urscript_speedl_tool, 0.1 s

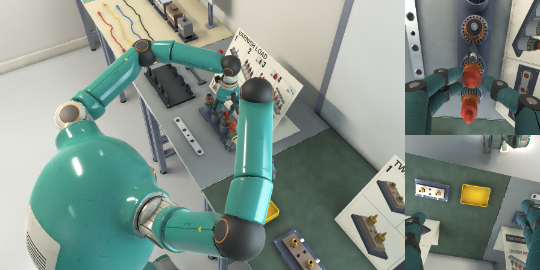R 96 782 576, 0 100 0, -68 0 73, 126, tips 0 -75 146, 12 74 147, -12 74 147. L 53 1022 976, -4 100 4, 88 2 47, 25, tips 0 22 145, 12 -21 146, -12 -20 146. Base. Camera 1144, -3 76 65, 100 4 0

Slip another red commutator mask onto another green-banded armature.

speedl(in_tool([0.000, 0.000, 0.000, 0.00, 0.00, 0.00]), a=5) # right
rq_move(0) # right
set_thumb([0.000, 0.000, 0.000]) # right
set_index([0.000, 0.000, 0.000]) # right
set_middle([0.000, 0.000, 0.000]) # right
speedl(in_tool([0.128, -0.048, -0.106, 0.01, -0.01, -0.22]), a=5) # left
rq_move(190) # left
set_thumb([0.000, 0.033, 0.000]) # left
set_index([0.000, -0.032, 0.000]) # left
set_middle([0.000, -0.029, 0.005]) # left
set_base([0.000, 0.000, 0.00])
